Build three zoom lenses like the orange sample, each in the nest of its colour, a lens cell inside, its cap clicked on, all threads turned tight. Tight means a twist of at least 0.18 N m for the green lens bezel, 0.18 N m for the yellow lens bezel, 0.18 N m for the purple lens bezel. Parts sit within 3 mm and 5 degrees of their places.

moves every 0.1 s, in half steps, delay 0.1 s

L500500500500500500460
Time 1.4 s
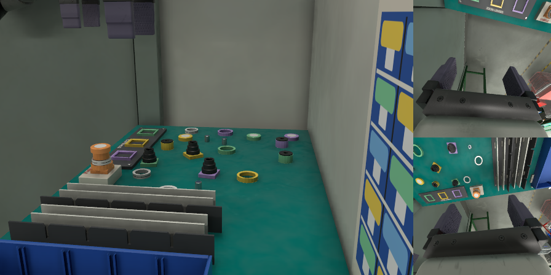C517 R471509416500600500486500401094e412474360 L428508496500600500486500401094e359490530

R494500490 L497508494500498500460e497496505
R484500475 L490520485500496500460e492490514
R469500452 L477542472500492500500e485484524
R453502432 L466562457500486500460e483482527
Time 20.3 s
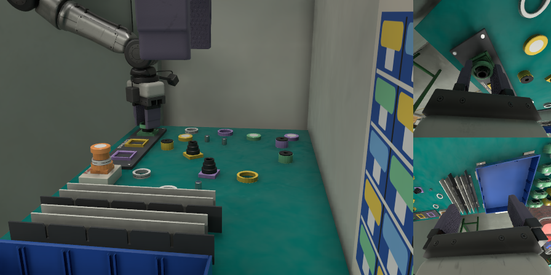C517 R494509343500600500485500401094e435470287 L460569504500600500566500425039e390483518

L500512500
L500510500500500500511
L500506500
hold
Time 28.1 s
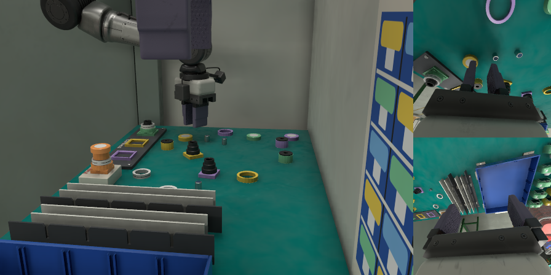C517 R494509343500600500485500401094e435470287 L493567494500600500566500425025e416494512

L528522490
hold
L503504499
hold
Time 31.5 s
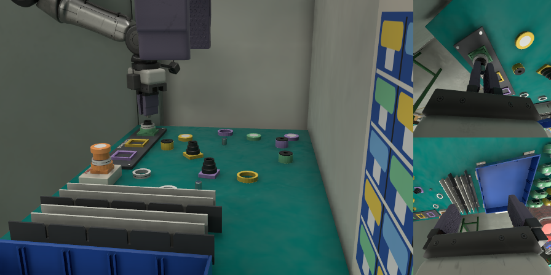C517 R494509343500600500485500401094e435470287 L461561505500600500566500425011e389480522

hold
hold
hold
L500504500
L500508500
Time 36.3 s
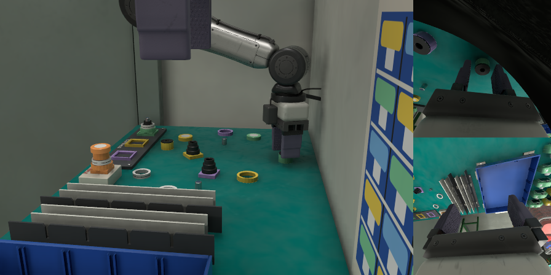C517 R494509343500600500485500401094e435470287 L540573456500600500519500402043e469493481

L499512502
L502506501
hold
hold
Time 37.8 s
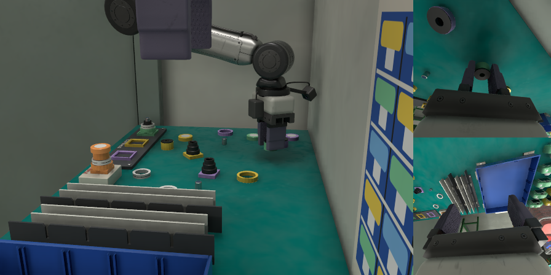C517 R494509343500600500485500401094e435470287 L531569462500600500536500407028e460497487

L429490544500462500500
L431492541500462500500
L434492540500462500500
L434492540499462502500
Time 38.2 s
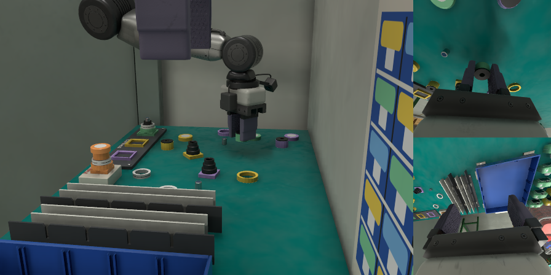C517 R494509343500600500485500401094e435470287 L516567471501600500560500420028e443500495

L437490539499462502500
L438492537500462500500
L438492537500462500500
L438492537500464500500
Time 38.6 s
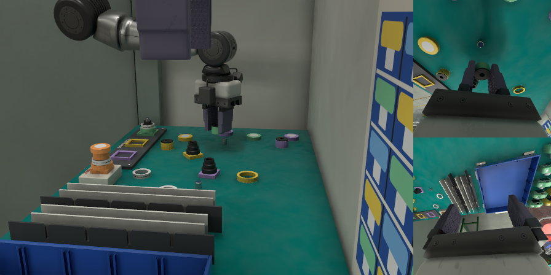C517 R494509343500600500485500401094e435470287 L503565479500600500579500439028e428500499

L438490537500464500500
L438490537502462501500
L437492539502462501500
L437492539500462500500e433486503
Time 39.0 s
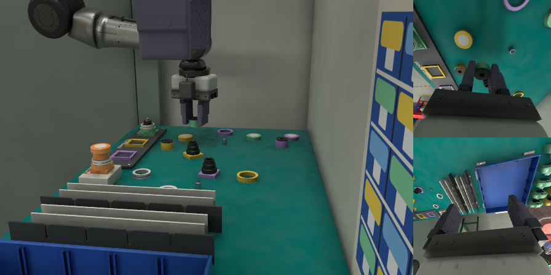C517 R494509343500600500485500401094e435470287 L490563487500600500593500463028e413499499

L434492540500464500500
L433490542500464500500
L430490543500462500500
L429490542500462500500
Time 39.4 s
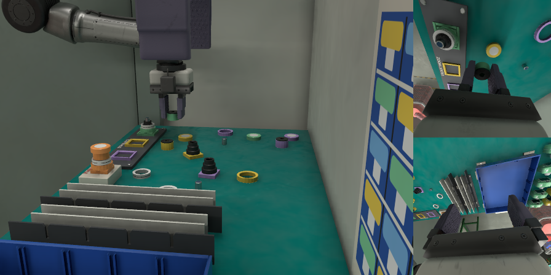C517 R494509343500600500485500401094e435470287 L478561494500600500599500485028e398496499

L431494541500468500500
L440498536500472500500
L457506527502480501500
L474512516502486501500
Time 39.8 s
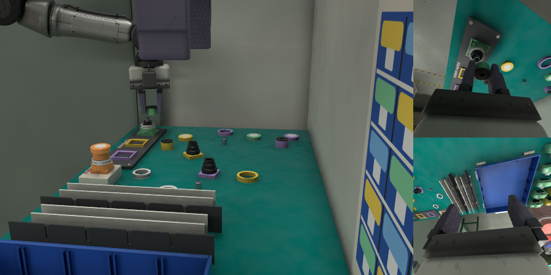C517 R494509343500600500485500401094e435470287 L463560503501600500599499512028e385491496

L487510507
L497504501500498500500
hold
hold
L500502500
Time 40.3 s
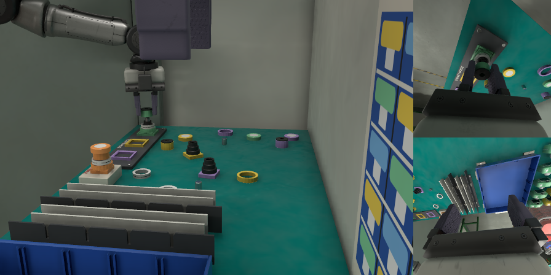C517 R494509343500600500485500401094e435470287 L460561505500600500599500516028e383490495

L502506501
L502510501
L503510499
L500512500
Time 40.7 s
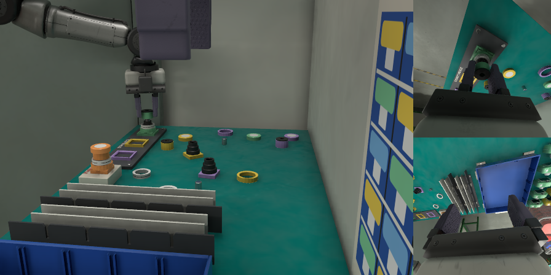C517 R494509343500600500485500401094e435470287 L461563505500600500599500516028e383491495

L498512499
L498512499
L500510500
L500508500
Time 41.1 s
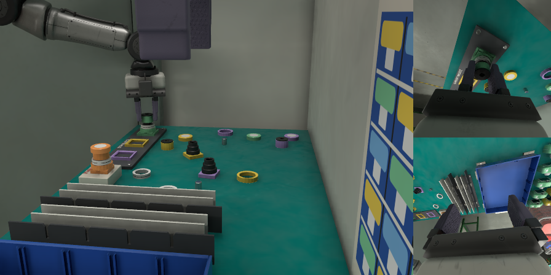C517 R494509343500600500485500401094e435470287 L460565504500600500599500516028e384491494

hold
hold
L500500500
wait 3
L500502500500546500504
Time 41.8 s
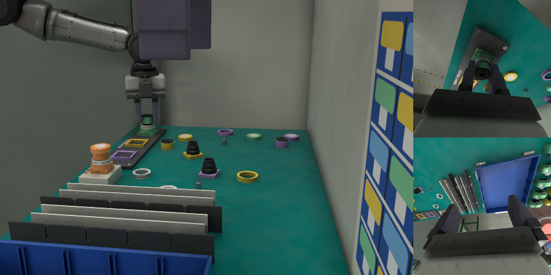C517 R494509343500600500485500401094e435470287 L460566505500600500599500516028e384491494

L500504500500592500500
L499504502500614500500
L500504500500616500500
L500504500500616500500e538454608
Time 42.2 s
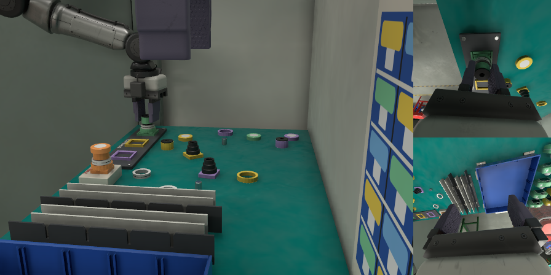C517 R494509343500600500485500401094e435470287 L460566505500600501590500456028e386487508

L500504500499602502513
L500504500499524502500
L501500498498440499500
L496500495498394499500
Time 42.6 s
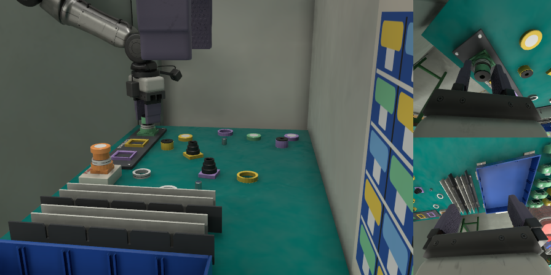C517 R494509343500600500485500401094e435470287 L461566505500600500565500424041e392480523

L498500499500384500500
L502498501500384500500
L502498501500384500500
L500498500502386501500e499534394
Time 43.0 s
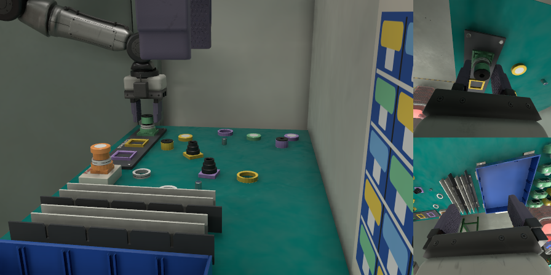C517 R494509343500600500485500401094e435470287 L460566505500600499600500496041e385489502

L500498500502386501483
L502498501500386500500
L500500500500400500500
L500502500502478501500e506504480
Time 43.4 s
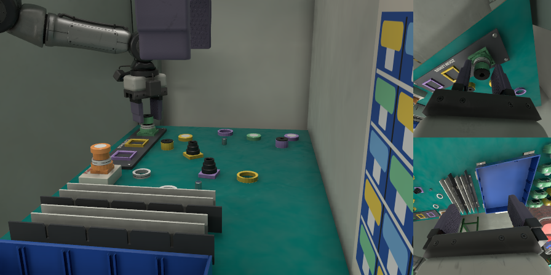C517 R494509343500600500485500401094e435470287 L460566505500600499571500570039e386495479

L499502502503562499500
L498502504502608501500
L500502500500616500500e484470616
L502502501500618500494
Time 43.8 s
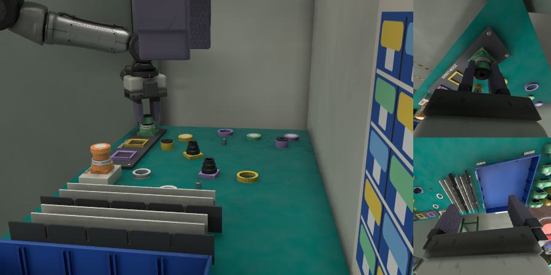C517 R494509343500600500485500401094e435470287 L460566505500600500593500537029e385494484

L499502502500618500500
L500502500500618500500
L500502500500618500500
L500502500500618500500
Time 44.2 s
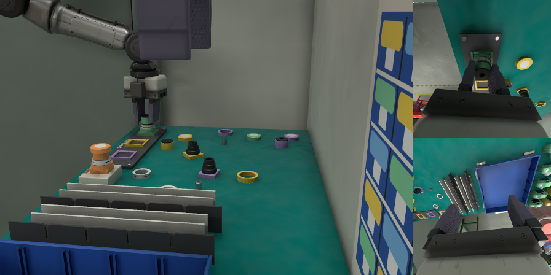C517 R494509343500600500485500401094e435470287 L460566505500600500590500456029e386487508

L500502500500604500513e542458592
L500502500500526500500
L500502500500442500500
L499502497500396500500
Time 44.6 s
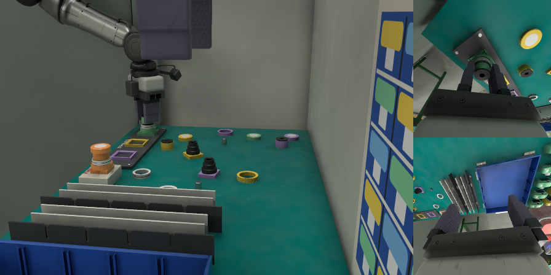C517 R494509343500600500485500401094e435470287 L461566505500600500565500424035e391480523

L500500500500386500500
L502498501500384500500
L500498500500386500500e489538392
L498500499500386500500
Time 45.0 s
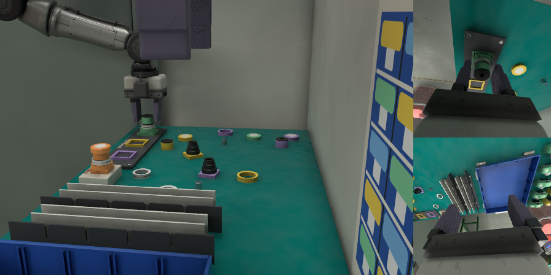C517 R494509343500600500485500401094e435470287 L460566505500600499600500496042e385489502

L500498500502384501482
L501498498502384501500e521526391
L501500498502400501500
L499502502503478499500
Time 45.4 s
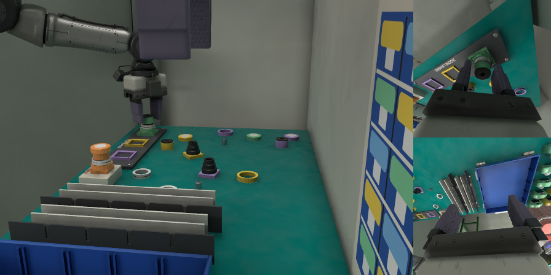C517 R494509343500600500485500401094e435470287 L460565504500600499577500564042e386495479

L501502503501562498500
L499502502500608500500e476476607
L500502500500618500500
L500502500500618500495
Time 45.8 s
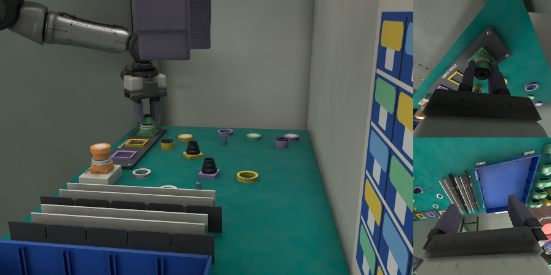C517 R494509343500600500485500401094e435470287 L460566505500600500593500537028e385494485

L500502500500618500500
L500502500500618500500
L500504500500618500500e528456614
L500504500500618500500
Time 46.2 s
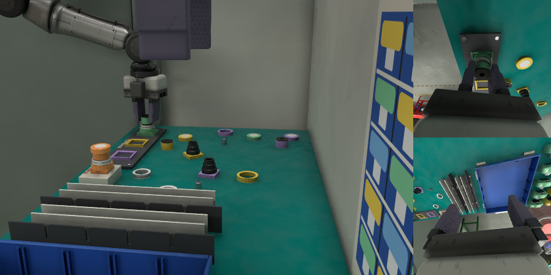C517 R494509343500600500485500401094e435470287 L460566505500600500589500455028e385487508

L500504500500602500513
L500504500500524500500
L500504500500440500500
L499502497500394500500
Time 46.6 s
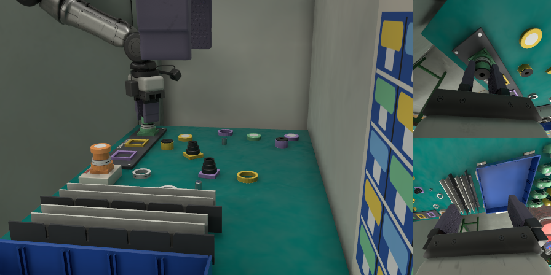C517 R494509343500600500485500401094e435470287 L460566505500600500565500424028e391480523

L498502499500384500500
L500502500500384500500
L500500500500384500500e489538391
L500500500500382500500
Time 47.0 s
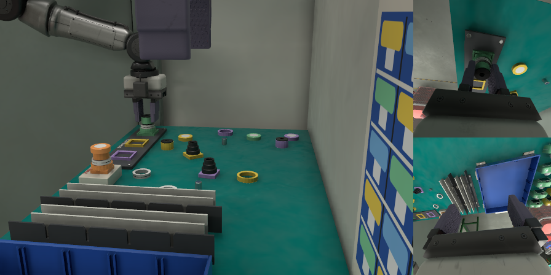C517 R494509343500600500485500401094e435470287 L460566505500600500600500494028e385489503

L500500500500382500494
L501500498500384500486e519528390
L501500498500392500500
L500500500502430501500
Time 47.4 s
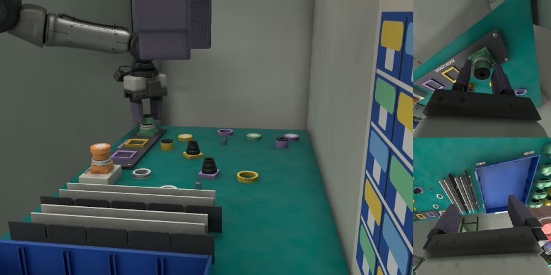C517 R494509343500600500485500401094e435470287 L460566505500600499571500570041e386495480

hold
L499500502
L499500502500500500500
hold
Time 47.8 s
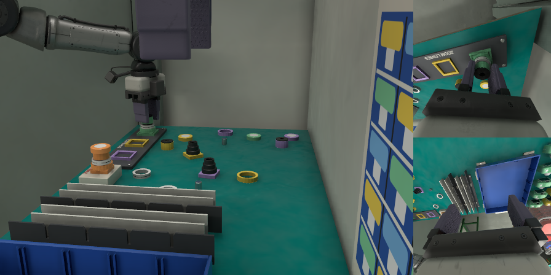C517 R494509343500600500485500401094e435470287 L460566504500600500555500584029e389497471

L499500502500500500494
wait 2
L499502502502546501500
L499502502502592501500e472480587
L499502502500614500500
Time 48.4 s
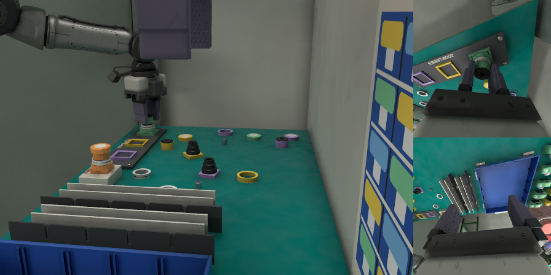C517 R494509343500600500485500401094e435470287 L460566504500600500571500570029e388497474

L499502502500616500500
L500502500500618500500e493466616
L500502500500618500500
L501502503498616499500
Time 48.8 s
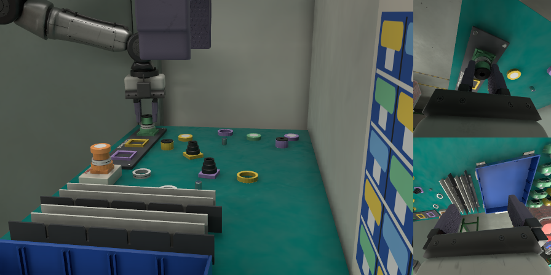C517 R494509343500600500485500401094e435470287 L460566504500600500600500506029e384491497

L502504501500616500500
L502504501500616500500
L500504500500602500513
L500504500500526500500e513488527
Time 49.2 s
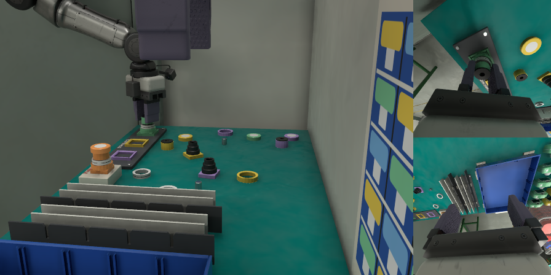C517 R494509343500600500485500401094e435470287 L460566505500600500572500430029e389482518

L500504500500440500500
L501502498500394500500
L501500498500384500500
L502498501500384500500
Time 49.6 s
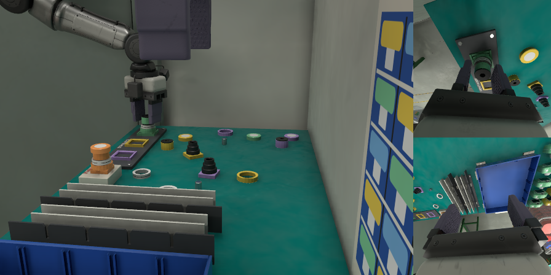C517 R494509343500600500485500401094e435470287 L460566505500600500589500455042e387484514

L500498500500384500500
L498498499501386498500e498534391
L501498498503386499482
L502500501502386501500
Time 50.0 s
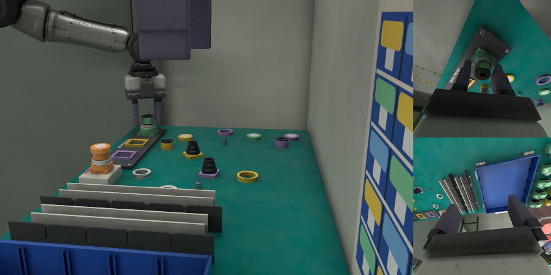C517 R494509343500600500485500401094e435470287 L460566505500600500593500537042e384492491

L501500498500400500500e526520407
L501502498500476500500
L499502502502562501500
L499500506502608501500
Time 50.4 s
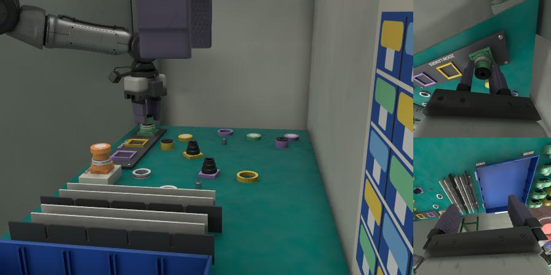C517 R494509343500600500485500401094e435470287 L461566504500600500571500570029e388496475

L499500502500616500500e483470615
L499500502498618499500
L501502503500616500495
L501502503500616500500
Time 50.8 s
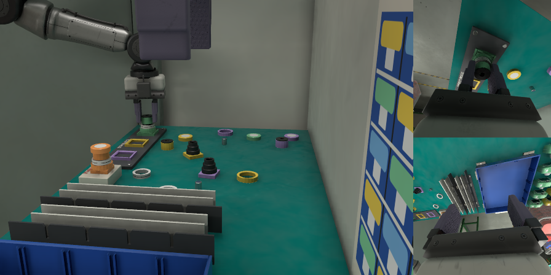C517 R494509343500600500485500401094e435470287 L460566504500600500600500495028e384491497

L502502501500616500500
L500502500500618500500e537454610
L500502500500602500513
L500502500500526500500
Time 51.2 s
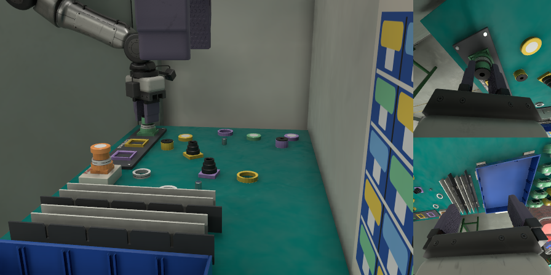C517 R494509343500600500485500401094e435470287 L460566505500600500572500430028e389482519

L502502501500440500500
L500502500500394500500
L500500500500384500500
L502500501500382500500
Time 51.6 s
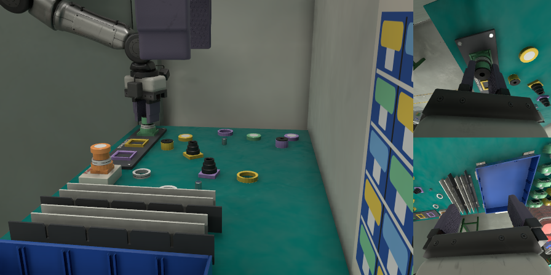C517 R494509343500600500485500401094e435470287 L460566505500600500589500454029e387484514

L500500500500382500500
L501500498500382500500e499534389
L501498498500384500483
L502498501501384498500
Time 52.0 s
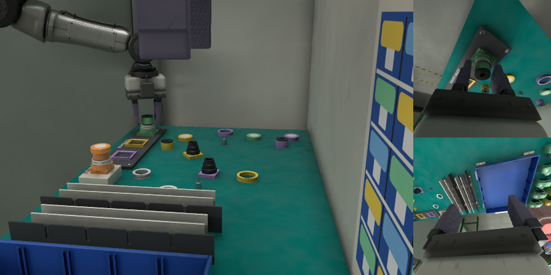C517 R494509343500600500485500401094e435470287 L460566505500600500593500536041e385492491

L500500500500400500500
L499502497500476500500e506504480
L500502500502560501500
L498502504502608501500
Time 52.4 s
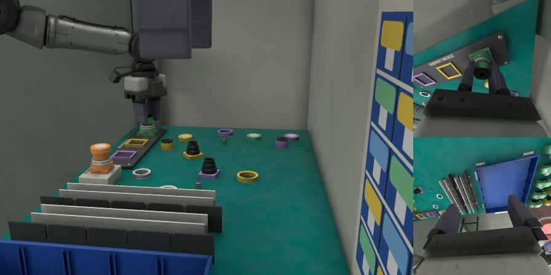C517 R494509343500600500485500401094e435470287 L461566504500600499566500575030e388496475

L499502502500616500500
L502502501500618500494e492466618
L499502502500616500500
L501502503500618500500
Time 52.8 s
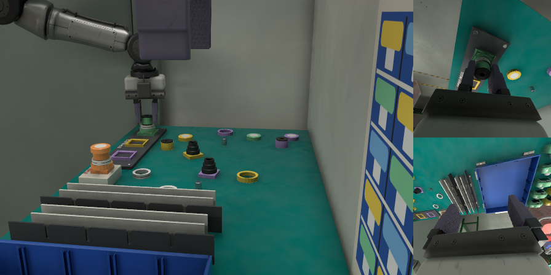C517 R494509343500600500485500401094e435470287 L460566504500600500600500496029e384491497

L502502501500618500500
L502502501500618500500
L502502501500602500513
L502502501500524500500e512488524
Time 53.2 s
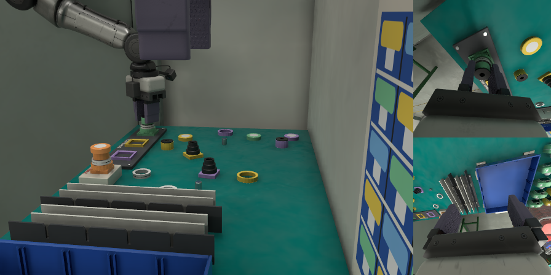C517 R494509343500600500485500401094e435470287 L460566505500600500565500424029e389482519

L502502501498440499500
L500502500498394499500
L498500499500386500500
L501498498502384501500
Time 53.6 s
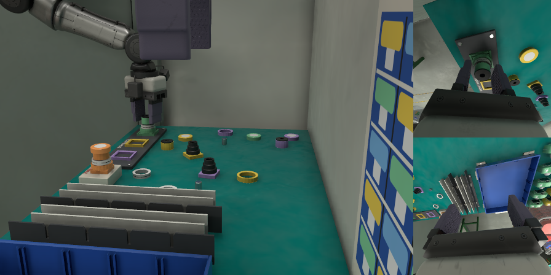C517 R494509343500600500485500401094e435470287 L460566505500600499589500455042e387484514

L503498499502384501500
L501500498501384498500e499534389
L500500500501384498482
L499498502502386501500
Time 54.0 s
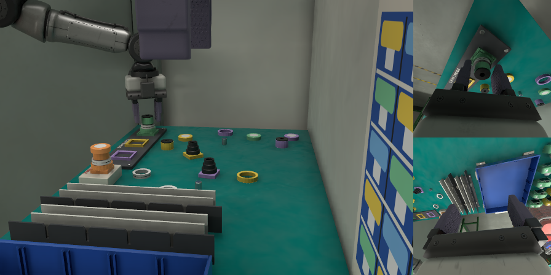C517 R494509343500600500485500401094e435470287 L460566505500600500593500536042e385492491

L500498500502394501500e528524399
L501500498500430500500
hold
hold
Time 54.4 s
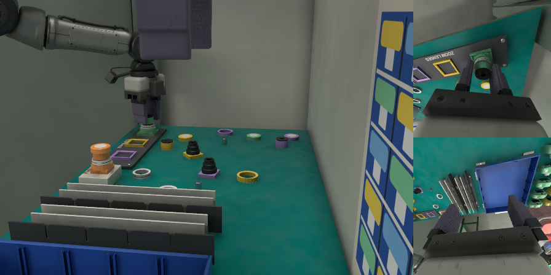C517 R494509343500600500485500401094e435470287 L460566504500600499555500584030e389497472

hold
hold
L500500500502500501494
hold
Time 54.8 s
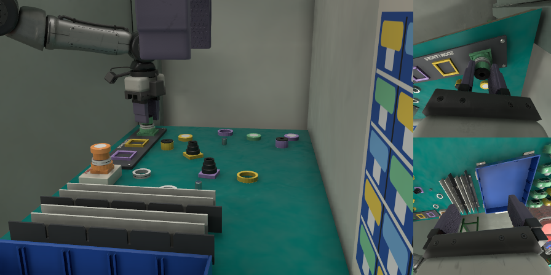C517 R494509343500600500485500401094e435470287 L460566505500600500555500584029e389497471

L500500500500500500500
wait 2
L500500500500546500500
L500502500500592500500e474482588
L499502502500614500500
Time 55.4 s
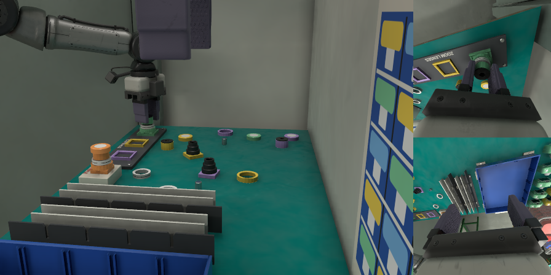C517 R494509343500600500485500401094e435470287 L460566504500600500564500577029e388496474

L499502502500616500500
L500502500500616500500
L500502500500616500500e507462616
L502502501500616500500
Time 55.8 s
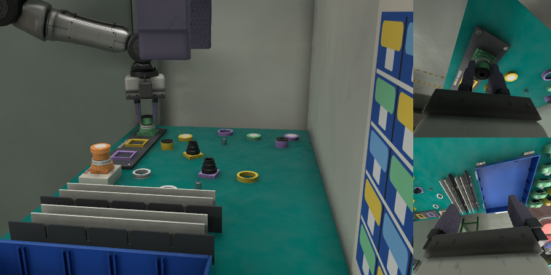C517 R494509343500600500485500401094e435470287 L460566505500600500600500505029e384491496

L502502501500616500500
L500504500500616500500
L500504500500600500513
L500504500500524500500
